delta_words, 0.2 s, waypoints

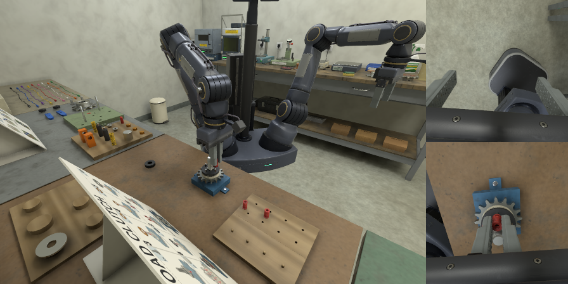R 4 357 516, 0 100 0, -67 0 -74, 12. L 620 242 724, 0 100 0, -79 0 -61, 110. Base. Camera 464, -1 49 87, 100 1 0

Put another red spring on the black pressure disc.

R left 2 down 1 away 1 ccw 1 close 3 L right 0 tipaway 0 B500500500
